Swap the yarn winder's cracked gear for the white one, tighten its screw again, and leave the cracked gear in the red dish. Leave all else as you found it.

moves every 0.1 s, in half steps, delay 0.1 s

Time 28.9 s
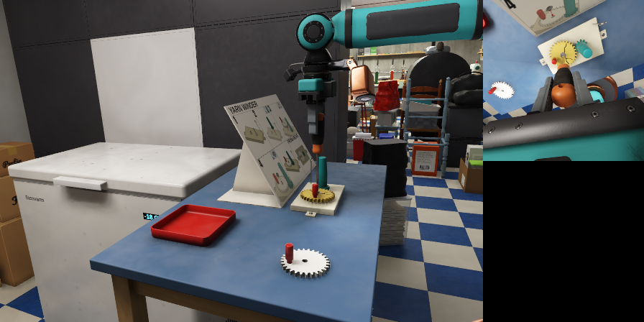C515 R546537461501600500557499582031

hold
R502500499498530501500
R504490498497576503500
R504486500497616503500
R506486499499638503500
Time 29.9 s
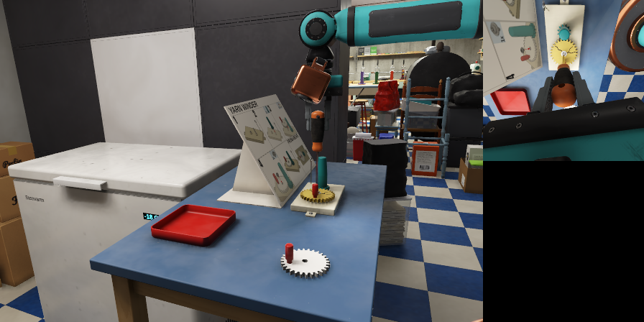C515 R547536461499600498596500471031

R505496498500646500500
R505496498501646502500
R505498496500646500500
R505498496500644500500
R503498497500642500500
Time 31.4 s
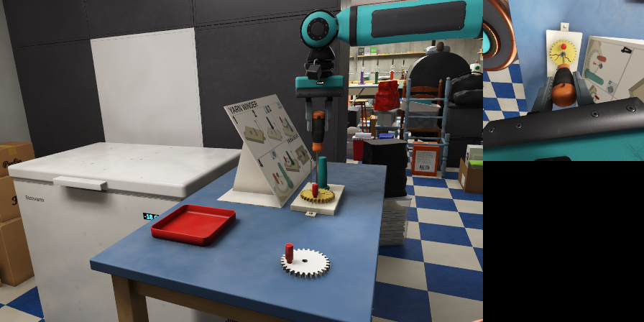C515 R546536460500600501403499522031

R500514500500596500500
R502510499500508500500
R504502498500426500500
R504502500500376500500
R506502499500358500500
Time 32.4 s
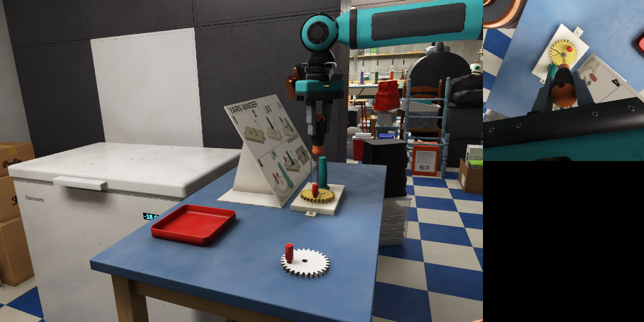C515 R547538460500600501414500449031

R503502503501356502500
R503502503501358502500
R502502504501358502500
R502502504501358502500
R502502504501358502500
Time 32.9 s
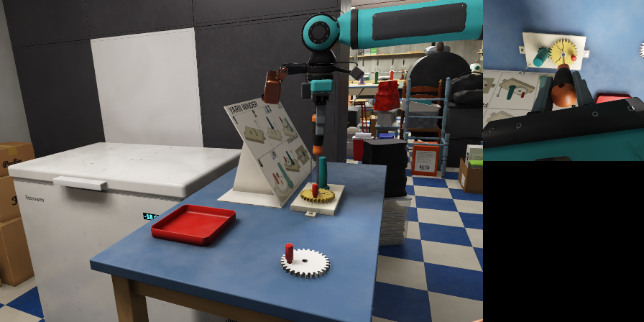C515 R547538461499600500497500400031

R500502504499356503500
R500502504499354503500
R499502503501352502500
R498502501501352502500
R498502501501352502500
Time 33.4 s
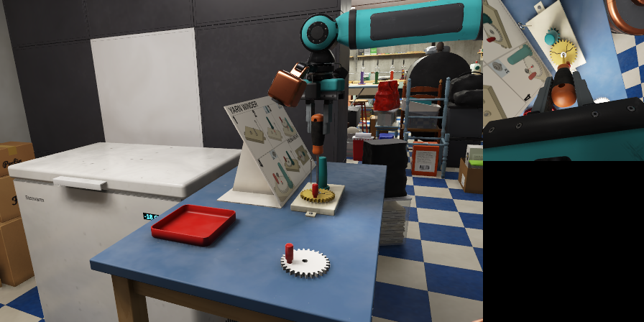C515 R547538461499600499583500445031

R496502502500350500500
R498502501500350500500
R497502499501350502500
R499502498501352502500
R499502498501366502500
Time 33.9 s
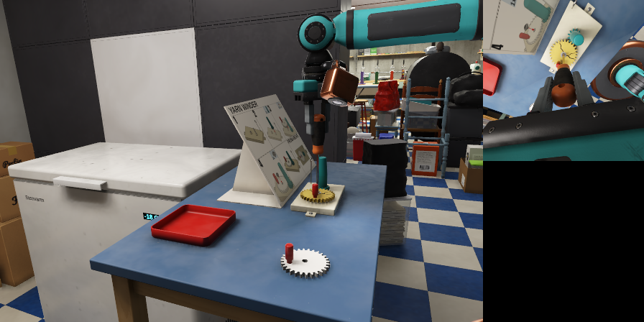C515 R546538461500600499585500553031

R499502498500406500500
hold
hold
hold
hold
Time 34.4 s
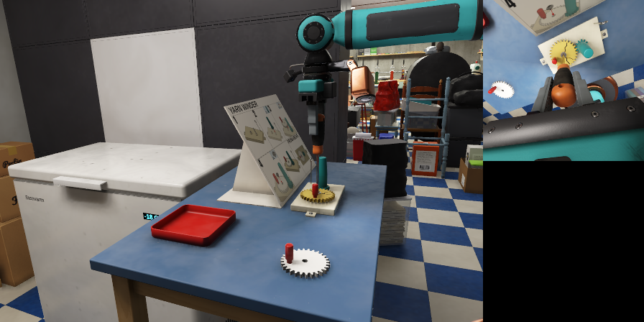C515 R546538461501600499557500582031

R503492501499544503500
R503482501499590503500
R505480502499628503500
R507484501499640503500
R507492501498646501500
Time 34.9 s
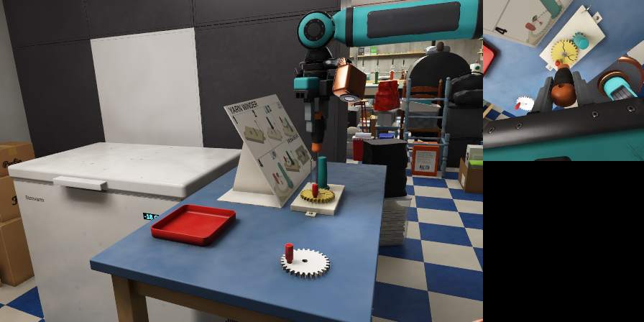C515 R546536461500600499589500546031

R506496499498646501500
R506496499500646500500
R508496499500646500500
R506496499500646500500
R505498498498646501500
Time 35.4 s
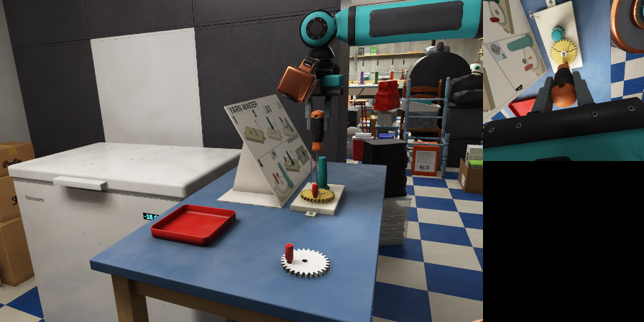C515 R547536461499600499579500439031

R505498498501646502500
R505496496501646502500
R505496496500644500500
R502496495500642500500
R500498496500640500500
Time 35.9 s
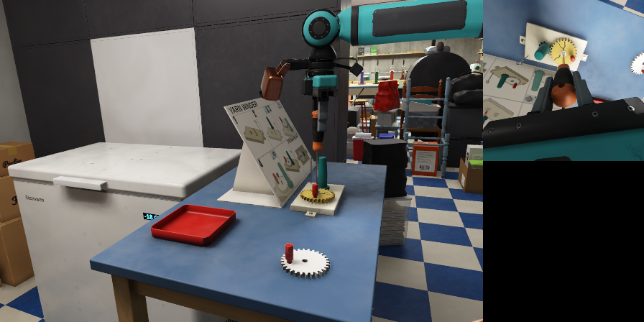C515 R547536461498600500498500400031

R500498496500640500500
R501496497500642500500
R501496497500644500500
R501496497500644500500
R499498498500646500500
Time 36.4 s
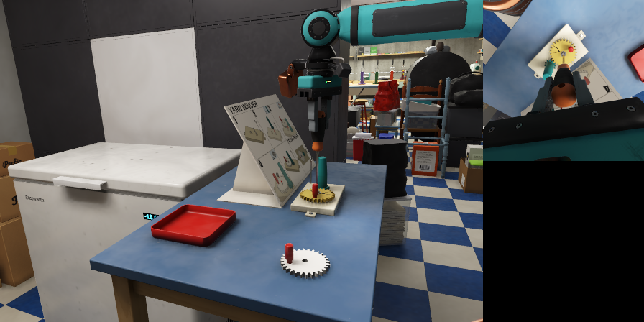C515 R547536460499600501409499458031

R499500498500646500500
R497502499497646499500
R498508501497646499500
R498514501497640499500
R502512499500572500500
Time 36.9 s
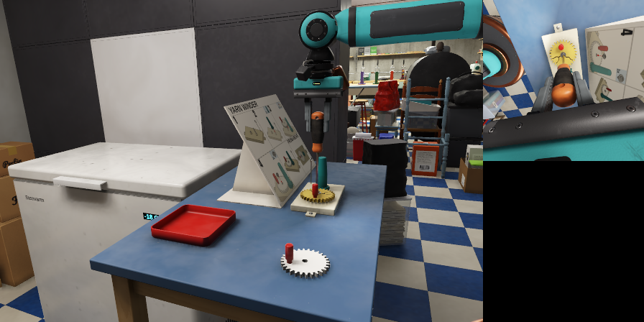C515 R546537460500600501412499547031

R504508498500482500500
R504502498501406502500
R504502500500368500500
R506502499501356502500
R506502499501352502500
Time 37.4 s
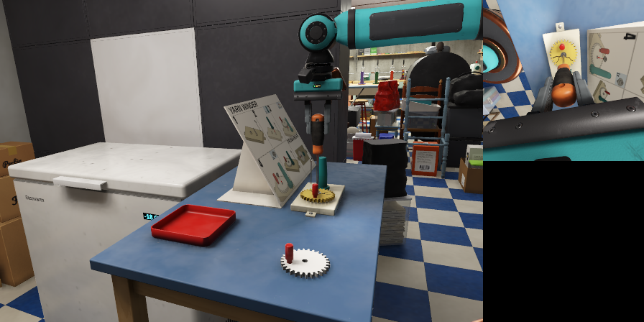C515 R546538460500600501401500512031

R506502499501352502500
R505502502501350502500
R505502502501352502500
R505502502501354502500
R503502503501358502500
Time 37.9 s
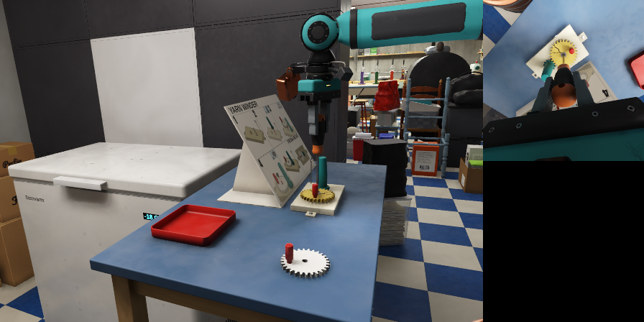C515 R547538460499600501439500421031

R503502503501358502500
R502502504501358502500
R502502504501354502500
R502502504501352502500
R500502504501352502500
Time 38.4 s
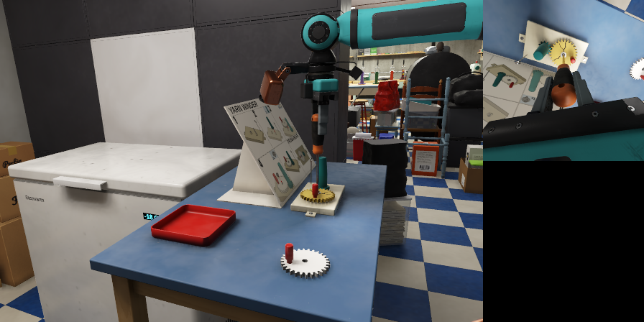C515 R547538461499600500534500406031

R499502503501352502500
R499502503501352502500
R499502503501352502500
R498502501499352503500
R496502502500350500500
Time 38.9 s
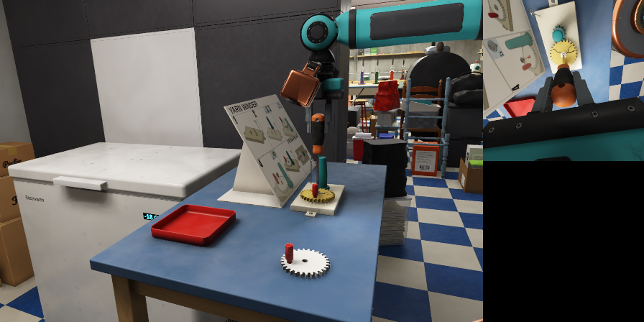C515 R547538461499600499596500471031

R497502499500350500500
R497502499501350502500
R499502498501352502500
R499502498501380502500
R499502498500426500500
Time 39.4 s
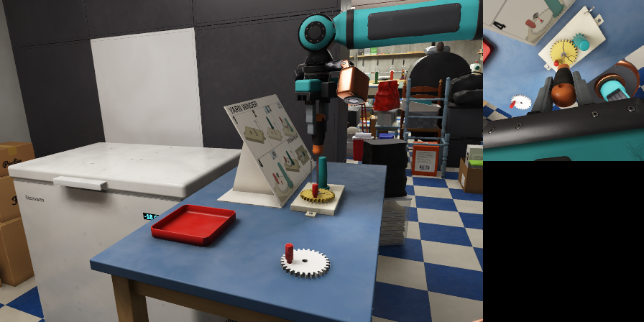C515 R546538461500600499573500568031

hold
hold
hold
hold
R503492501499544503500
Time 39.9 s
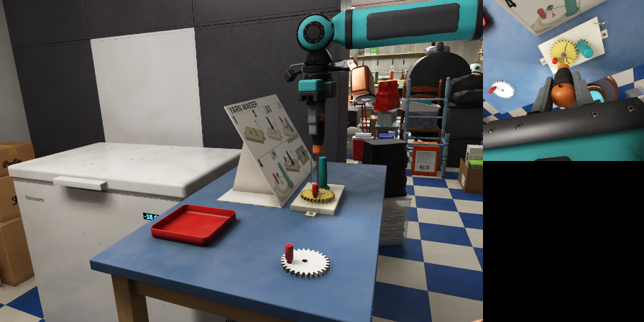C515 R546538461501600499557500582031

R503482501499590503500
R504480500499628503500
R507484501499640503500
R507492501498644501500
R507496501498646501500
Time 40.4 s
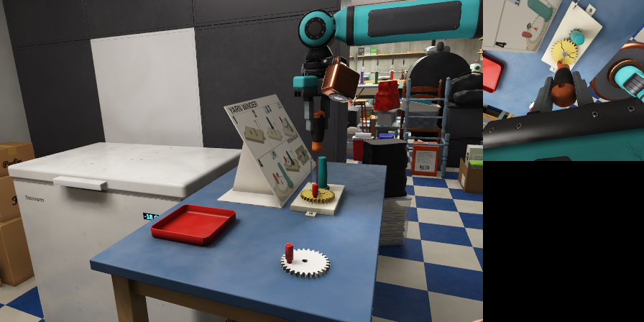C515 R546536461500600499596501527031

R506498499500646500500
R508496499500646500500
R507496497500646500500
R505496498498646501500
R505498498500646500500
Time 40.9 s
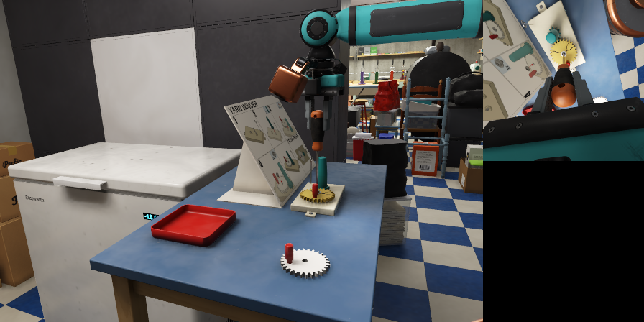C515 R547536461499600499572500431031

R504498498500646500500
R503496497500646500500
R502496495501646502500
R502496495500646500500
R502496495500646500500
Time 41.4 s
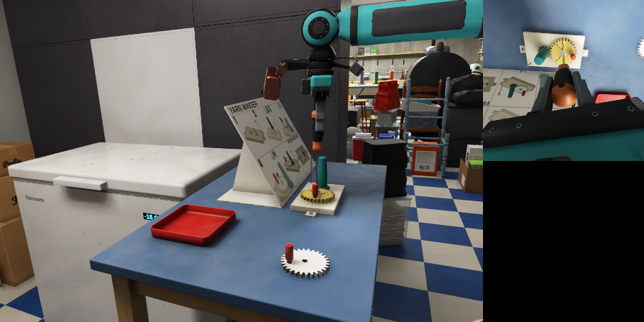C515 R547536461498600500477499403031

R501498497500646500500
R501498497500646500500
R499498498500646500500
R499496498499646498500
R497500499497646499500
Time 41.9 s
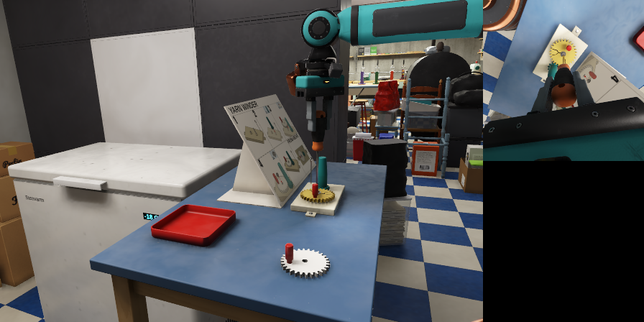C515 R547536460499600501404499471031

R497504499497646499500
R500510500500646500500
R500514500500632500500
R502510499500554500500
R502506499500466500500
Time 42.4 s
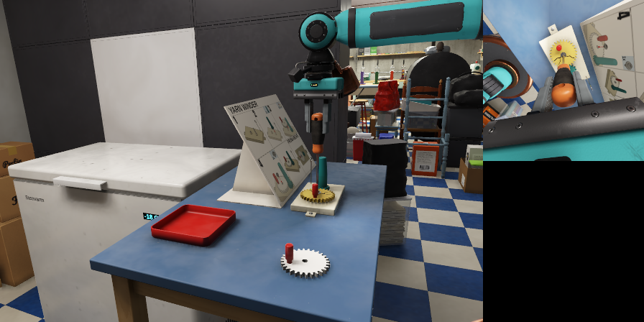C515 R546538460500600501423500564031

R504502498498396501500
R504502500501364502500
R506502499501354502500
R506502499501352502500
R504502500501352502500
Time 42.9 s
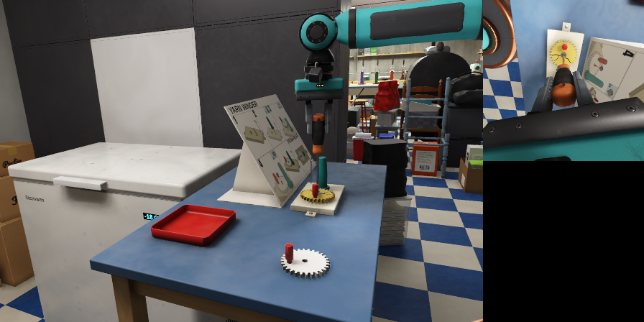C515 R547538460500600501401500487031

R505502502501352502500
R505502502501350502500
R505502502501352502500
R503502503501354502500
R503502503501356502500
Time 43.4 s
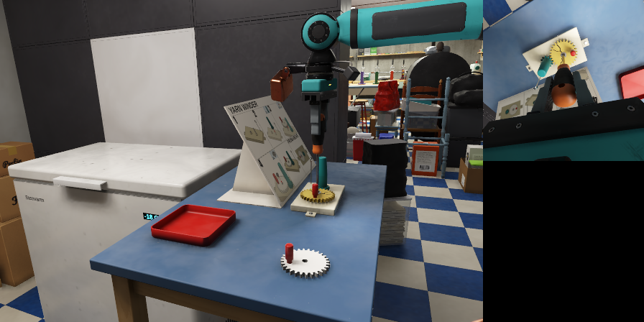C515 R547538460499600501451500413031

R502502504501354502500
R502502504501352502500
R500502504501352502500
R500502504501352502500
R499502503501352502500
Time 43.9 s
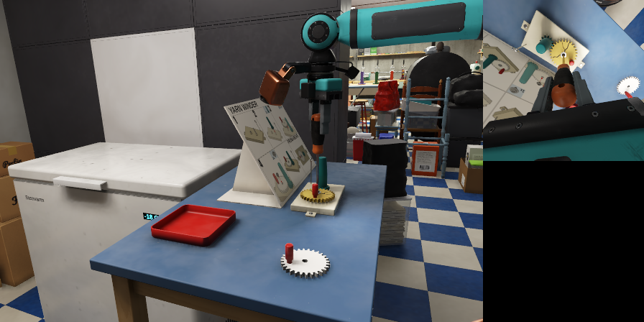C515 R547538461499600500558500418031

R499502503501352502500
R498502501501352502500
R496502502501350502500
R496502502501350502500
R497502499501350502500
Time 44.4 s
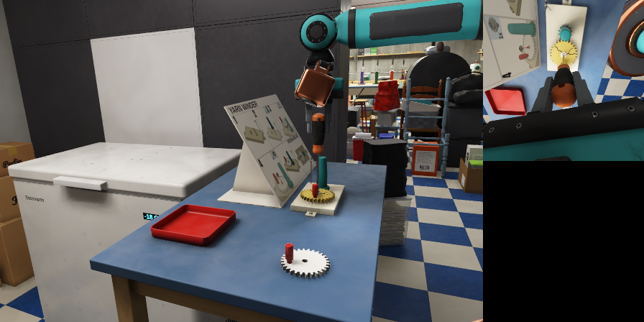C515 R547538461500600499600500509031

R497502499501352502500
R499502498501356502500
R499502498501394502500
R499502498501438502500
hold
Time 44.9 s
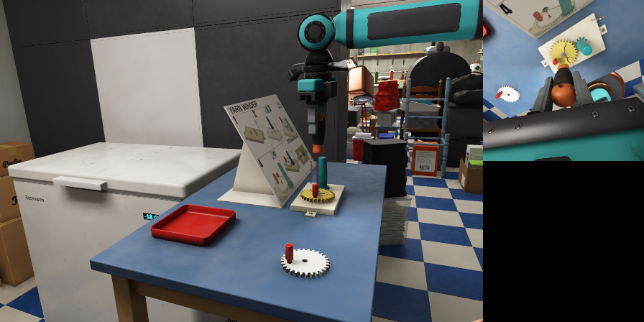C515 R546538461500600499562500579031

hold
hold
hold
R503492501499536503500
R503482501499576503500
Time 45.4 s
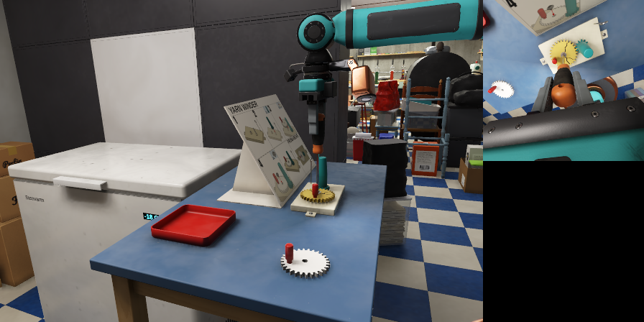C515 R546538461501600500557500582031

R505480502499614503500
R504484500499632503500
R507492501498638501500
R507496501498636501500
R507496501498634501500
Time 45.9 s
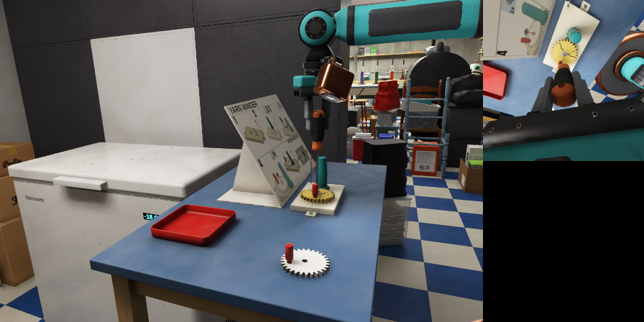C515 R546536461499600499600501505031

R506496499498634501500
R505496498500634500500
R505498498500634500500
R505498498500634500500
R505496498498634501500
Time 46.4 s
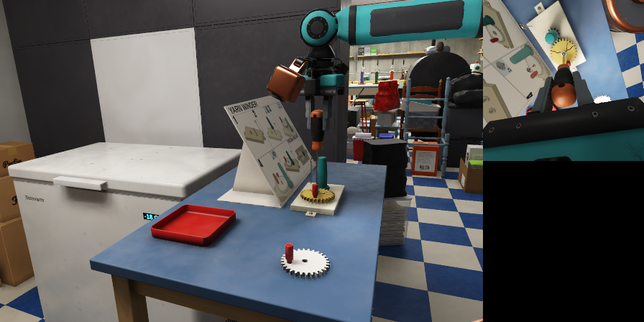C515 R547536461499600499569500428031

R505496498498632501500
R503496497500632500500
R503500497500634500500
R502504495500634500500
R503510497500634500500
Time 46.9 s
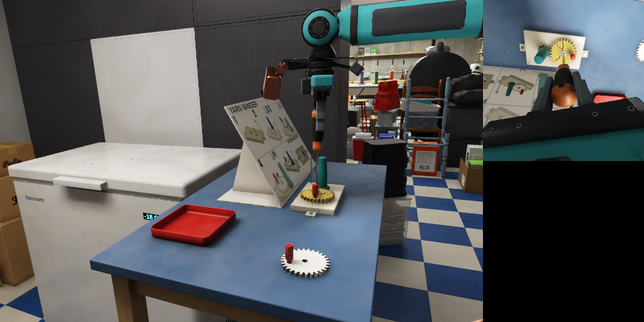C515 R547536461498600500472499404031

R501514497500620500500
R502512499500550500500
R502506499500470500500
R503502501501408502500
R503502501501382502500
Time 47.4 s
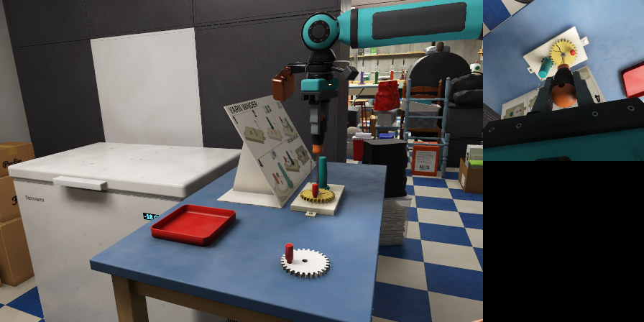C515 R547538460499600500443500418031

R501502502501372502500
R502502504501370502500
R502502504501370502500
R502502504501370502500
R499502503501370502500
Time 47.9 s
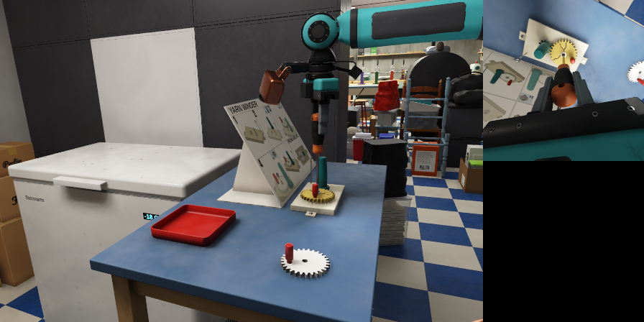C515 R547538461499600500536500407031

R499502503501368502500
R499502503501368502500
R498502501501368502500
R498502501501370502500
R498500501501376502500
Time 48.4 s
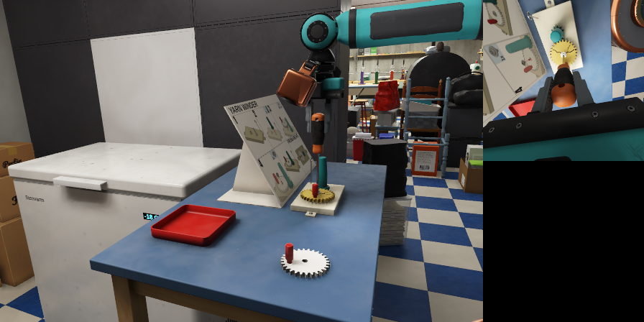C515 R547538461499600499596500472031

R498490501501410502500
R500482500
R502478499501480502500
hold
R504490498500498500500
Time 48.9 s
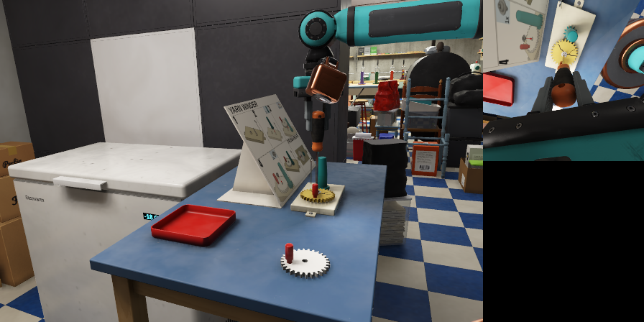C515 R546535461499600499599501511031

hold
hold
hold
R523484512496530500507
R542474525491562500500
